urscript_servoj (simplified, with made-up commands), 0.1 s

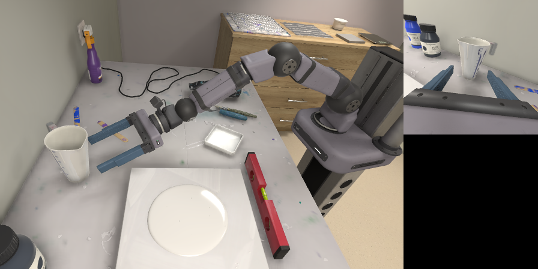R joints 6 59 70 139 29 32, 840 -2 65, 93 21 -29, 22 -97 1, 104. Torso joints 673. Camera 766 502 557, -30 -70 -65, -95 29 12
servoj([0.1132, 1.0350, 1.2294, 2.4183, 0.4992, 0.5545])
rq_move(48)
set_torso([0.673])

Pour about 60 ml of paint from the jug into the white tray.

servoj([0.1000, 1.1101, 1.0358, 2.2699, 0.4084, 0.7285])
